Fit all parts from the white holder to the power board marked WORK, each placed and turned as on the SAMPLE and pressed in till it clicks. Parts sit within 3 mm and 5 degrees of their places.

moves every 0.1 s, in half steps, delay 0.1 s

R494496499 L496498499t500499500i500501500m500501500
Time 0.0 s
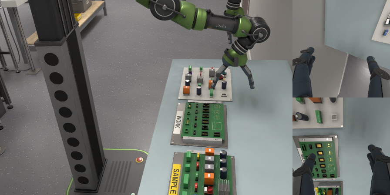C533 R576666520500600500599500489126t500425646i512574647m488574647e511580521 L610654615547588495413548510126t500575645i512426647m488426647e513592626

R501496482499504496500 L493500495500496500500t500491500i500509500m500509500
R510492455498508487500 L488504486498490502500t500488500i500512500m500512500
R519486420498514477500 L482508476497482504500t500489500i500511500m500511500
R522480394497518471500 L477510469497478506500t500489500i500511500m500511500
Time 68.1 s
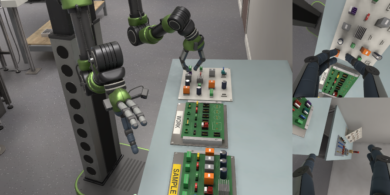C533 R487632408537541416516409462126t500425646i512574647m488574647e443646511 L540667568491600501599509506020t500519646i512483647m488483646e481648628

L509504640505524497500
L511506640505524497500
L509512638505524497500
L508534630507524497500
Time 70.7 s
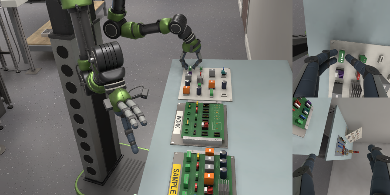C533 R487632408537541416516409462126t500425646i512574647m488574647e443646511 L544689608494600508598507482018t500518646i512483647m488483646e452643642

Lt500494500i500506500m500504500
Lt500499499i500501499m500501500
Lt500496498i500503498m500503499
Lt500493496i500506497m500505498
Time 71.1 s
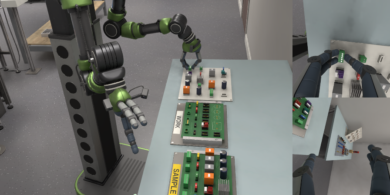C533 R487632408537541416516409462126t500425646i512574647m488574647e443646511 L544689608494600508598507482012t500515646i512487647m488486647e452643642

Lt500491496i500507497m500506497
L498498502
L498492502
L498486502m500506498
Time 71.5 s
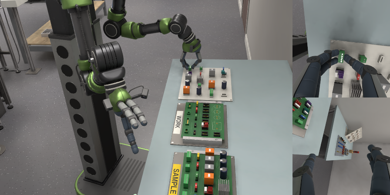C533 R487632408537541416516409462126t500425646i512574647m488574647e443646511 L544689608494600508598507482010t500513645i512487646m488486646e452643642

L498476502
L499464496
L497448475
L493440448
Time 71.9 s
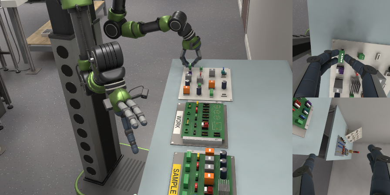C533 R487632408537541416516409462126t500425646i512574647m488574647e443646511 L544685608494600508598507483010t500513645i512487646m488486646e452643642

L490452413
L487470386
L484488369
L483496363
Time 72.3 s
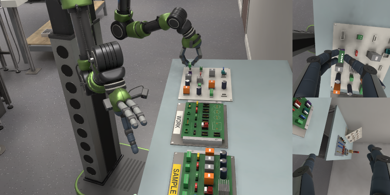C533 R487632408537541416516409462126t500425646i512574647m488574647e443646511 L542677589495600508598507482010t500513645i512487646m488486646e465646642

L483500361
L483500361
L483500363
L483500363
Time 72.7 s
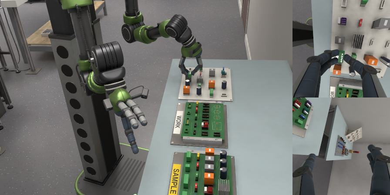C533 R487632408537541416516409462126t500425646i512574647m488574647e443646511 L539677565495599509598507483010t500513645i512487646m488486646e478648631

L483500363498500502500
L483500363
L485500363
L484502369
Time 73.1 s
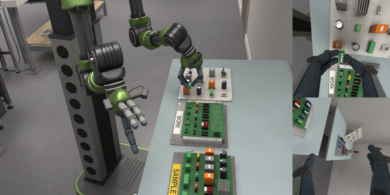C533 R487632408537541416516409462126t500425646i512574647m488574647e443646511 L536678541494599509598507483010t500513645i512487646m488486646e487646614

L486508388
L490514413
L493516450
L496512479
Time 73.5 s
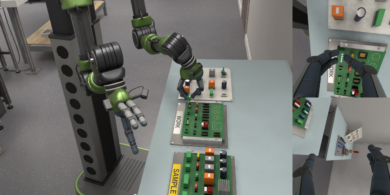C533 R487632408537541416516409462126t500425646i512574647m488574647e443646511 L534680523494599509598507483010t500513645i512487646m488486646e490643601

L498508498
hold
hold
hold
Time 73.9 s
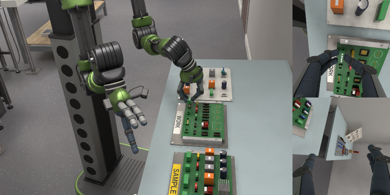C533 R487632408537541416516409462126t500425646i512574647m488574647e443646511 L534681523494600508598507482010t500513645i512487646m488486646e490642601

L500504502499498504500t500491497i500509497m500508497
L502510502497494508500t500484493i500514494m500513494
L502512502t500481491i500516493m500516493
L501512504i500516493
L499512504
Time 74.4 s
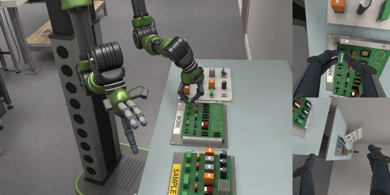C533 R487632408537541416516409462126t500425646i512574647m488574647e443646511 L534682523491599507598510485009t500513645i512488646m488487646e491642601

L499512504500500500500
L499514504
L497518504
L497522506
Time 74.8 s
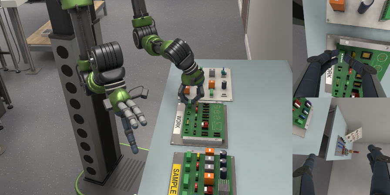C533 R487632408537541416516409462126t500425646i512574647m488574647e443646511 L534685523490599507598510485008t500512644i512487646m488487646e490643601

L497528506
L497528508
hold
hold
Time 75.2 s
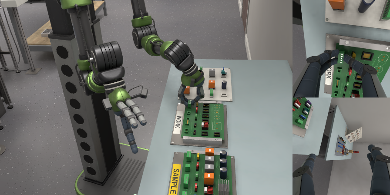C533 R486632408537541416516409462126t500425646i512574647m488574647e443646511 L534686523491599506598510485008t500512644i512487646m488487645e490643601

hold
L497508506
L497496504
L498492502
hold
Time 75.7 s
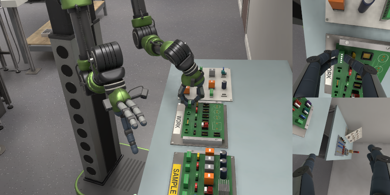C533 R487632408537541416516409462126t500425646i512574647m488574647e443646511 L534685523490599506598510485008t500512644i512487646m488486645e491643601

hold
hold
Lt500481491m500515494
L500494502
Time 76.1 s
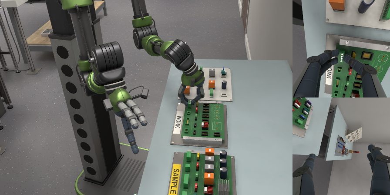C533 R487632408537541416516409462126t500425646i512574647m488574647e443646511 L534685523490599507598510485008t500512644i512487646m488487646e490643601

hold
L500496502
L500500502
L498504502t500485494i500513495m500511496
Lt500495498i500504499m500504499
Lt500501500i500499500m500499500
Lt500501500
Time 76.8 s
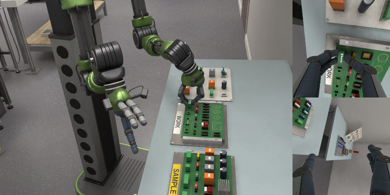C533 R487632408537541416516409462126t500425646i512574647m488574647e443646511 L534685523491599506598510485011t500513644i512486647m488486646e490643601

L497500504
L497494504
L497484504
L497470504
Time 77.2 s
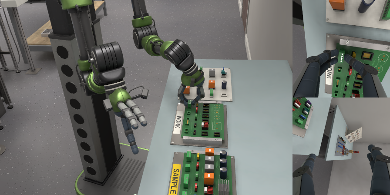C533 R487632408537541416516409462126t500425646i512574647m488574647e443646511 L534685523490599507598510485013t500515645i512485647m488485646e490643601

L501456506
L505444525500496500500t500498499m500501500
L513442551502494498500t500501500i500498500m500499500
L523458586504488499500t500503501
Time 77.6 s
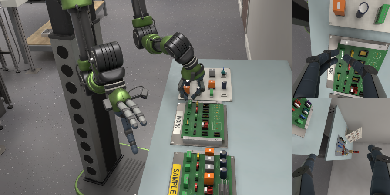C533 R487632408537541416516409462126t500425646i512574647m488574647e443646511 L535676526491599506599510487011t500514644i512486646m488485646e491643602

L530482613505484497500
L535502631505482497500t500503501m500499501
L536510637505482497500
L536514635505480497500
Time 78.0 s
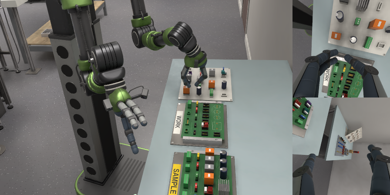C533 R487632408537541416516409462126t500425646i512574647m488574647e443646511 L541675546492599508600509496017t500517645i512484646m488484647e488646614

L536514635505480497500
L536514633505480497500
L536514635505482497500
L536516635505482497500
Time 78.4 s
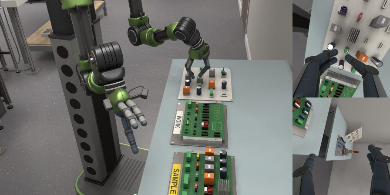C533 R487632408537541416516409462126t500425646i512574647m488574647e443646511 L548677569492599509599507508017t500517645i512484646m488484647e482648626

L536516635505482495500
L536516635507480495500
L535516631507482495500
L530520613505484497500
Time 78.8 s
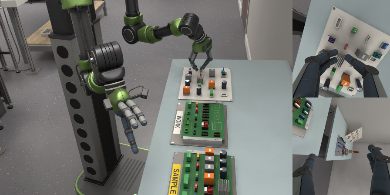C533 R487632408537541416516409462126t500425646i512574647m488574647e443646511 L554680590493599510598505518017t500517645i512484646m488484647e477648632

L524524590503488496500
L514524554502492498500
L507518526
L501510508
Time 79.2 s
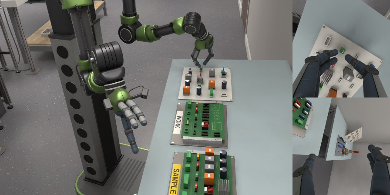C533 R487632408537541416516409462126t500425646i512574647m488574647e443646511 L558684604493599511597504525017t500517645i512484646m488484647e472647634

hold
hold
hold
L500510502
L500520502
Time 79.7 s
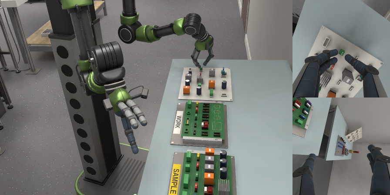C533 R487632408537541416516409462126t500425646i512574647m488574647e443646511 L558685604493599512597504526017t500517645i512484646m488484647e471647634

L500524502
L500520502
L500514500
L498510500
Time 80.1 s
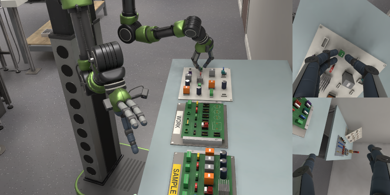C533 R487632408537541416516409462126t500425646i512574647m488574647e443646511 L558688604493599512597504526017t500517645i512484646m488484647e471647635

hold
L498502502
hold
Lt500495500i500505500m500506500
hold
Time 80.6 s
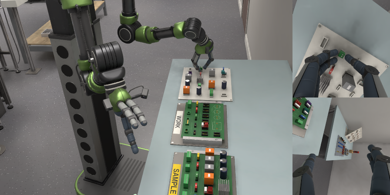C533 R487632408537541416516409462126t500425646i512574647m488574647e443646511 L558689604493599512597504526017t500517645i512484646m488484647e471647635

Lt500495500m500506500
Lm500506500
Lt500501500i500500499m500506500
Lt500499499i500501499m500501499
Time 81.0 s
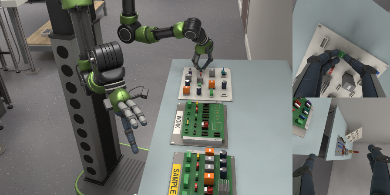C533 R487632408537541416516409462126t500425646i512574647m488574647e443646511 L558689604493599512597504526007t500513646i512487647m488491647e470647635

Lt500495498i500504499m500502498
Lt500491497i500506499m500503498
Lt500491497i500508498m500505498
Li500509497
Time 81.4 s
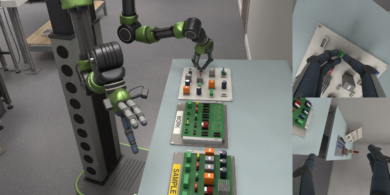C533 R487632408537541416516409462126t500425646i512574647m488574647e443646511 L558689604493599512597504526004t500511645i512487647m488494645e470647635

L500496502i500510496
L498490502
L498480502
L498470502
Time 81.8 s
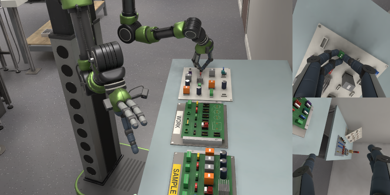C533 R487632408537541416516409462126t500425646i512574647m488574647e443646511 L558689604493599512597504526001t500510645i512486647m488498644e471647635

L494462487
L489454459
L480458423
L471470393
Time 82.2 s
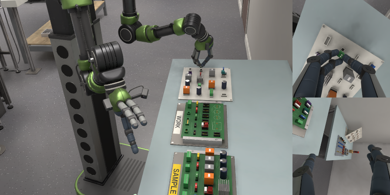C533 R487632408537541416516409462126t500425646i512574647m488574647e443646511 L557683602493599512597504526001t500510645i512486647m488498644e472648634

L466482376
L463488369
L464492367
L464492365
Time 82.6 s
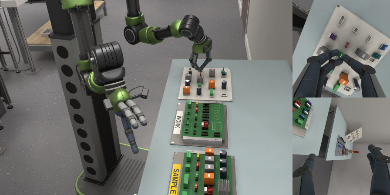C533 R487632408537541416516409462126t500425646i512574647m488574647e443646511 L551679579494599512597503525001t500510645i512486647m488498644e482648626

L464492365
L462492365
L462492367
L464492367
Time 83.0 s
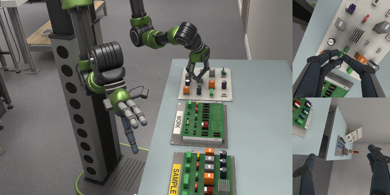C533 R487632408537541416516409462126t500425646i512574647m488574647e443646511 L546678558494599512597503526001t500510645i512486647m488498644e488647616

L464492367
L464492367
L464492367
L464494367
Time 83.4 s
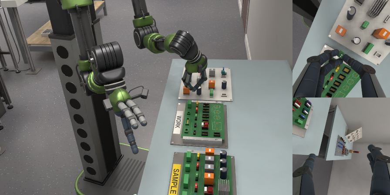C533 R487632408537541416516409462126t500425646i512574647m488574647e443646511 L538677532493599512597503526001t500510645i512486647m488498644e493640595

L467504380
L473518403
L481526436
L490524468t500495498i500511496
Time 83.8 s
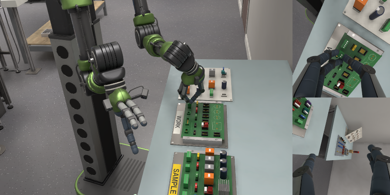C533 R487632408537541416516409462126t500425646i512574647m488574647e443646511 L533678513493599513597503526001t500510645i512486647m488498644e494634583

L496516491
hold
hold
hold
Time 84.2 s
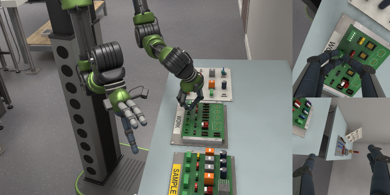C533 R487632408537541416516409462126t500425646i512574647m488574647e443646511 L532681509493599512597504526001t500511645i512487647m488498644e494632580

hold
L502504502499492508500t500490496i500515494m500504498
L504510503499486514500t500485493i500518492m500508496
L506512503499486514500i500519491
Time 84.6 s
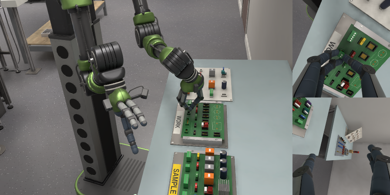C533 R487632408537541416516409462126t500425646i512574647m488574647e443646511 L532682509489599511595507529000t500510645i512487647m488500643e495632580

L504512503t500485493
L499512504
L497512504
L497514504
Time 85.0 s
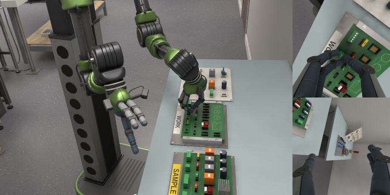C533 R487632408537541416516409462126t500425646i512574647m488574647e443646511 L533684509485598511594511532000t500509644i512487647m488501642e496631579

L497518506
L497522506
L497526508
L497526508
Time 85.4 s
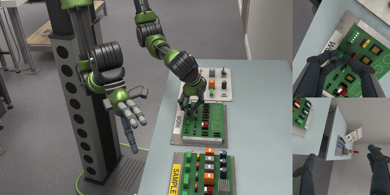C533 R486632408537541416516409462126t500425646i512574647m488574647e443646511 L533686509485598511594510532000t500509644i512487646m488501642e496631579

Lt500484492i500517494
hold
hold
hold
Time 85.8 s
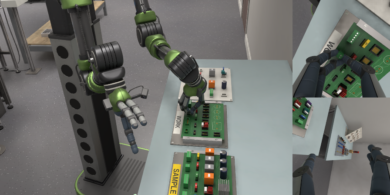C533 R487632408537541416516409462126t500425646i512574647m488574647e443646511 L533687509485598511594510532000t500507642i512485646m488501643e496631579

L495518505
L495506503
L496494501
L496492501
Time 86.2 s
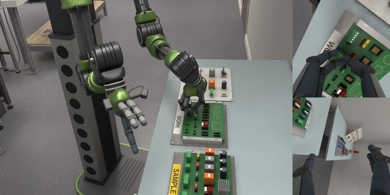C533 R487632408537541416516409462126t500425646i512574647m488574647e443646511 L533686509485598511594511532000t500507643i512485647m488501643e497631579

hold
hold
hold
L496496501
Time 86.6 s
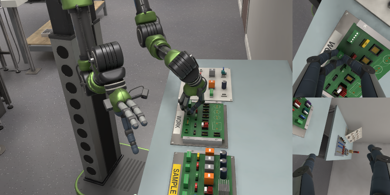C533 R487632408537541416516409462126t500425646i512574647m488574647e443646511 L533686509485598511594511532000t500508643i512486647m488501643e496631579

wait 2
L496500501
L496504501t500488495i500513495m500504498
Lt500496498i500505498m500501499
Lt500501500i500499500m500499500
Lt500502500i500498500m500498500
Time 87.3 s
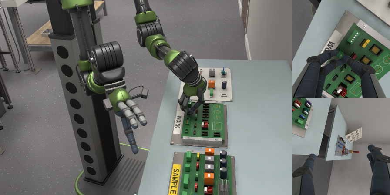C533 R487632408537541416516409462126t500425646i512574647m488574647e443646511 L533686509485598511594510532000t500509644i512485647m488501642e496631579

L493502503t500503500i500497500m500496500
L493494503i500497500
L495486503i500499500
L497472504
